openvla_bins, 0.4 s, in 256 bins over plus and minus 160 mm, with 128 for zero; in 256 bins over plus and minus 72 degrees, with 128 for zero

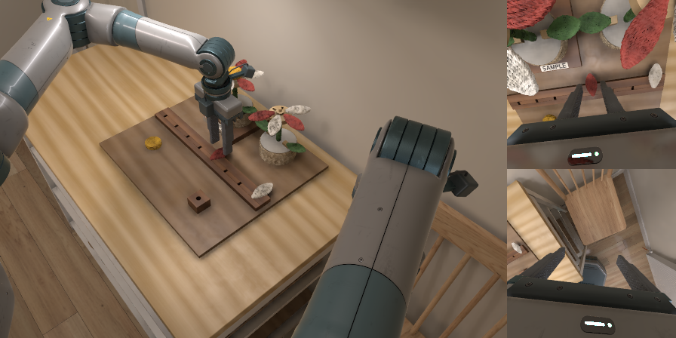R 161 161 643, 0 67 74, 8 74 -67, 128. L -84 -65 1139, 0 67 74, 65 57 -51, 44. Base. Camera 862, 0 -67 -74

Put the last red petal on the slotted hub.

128 128 128 128 128 128 255 128 139 141 128 128 128 87 128 128 128
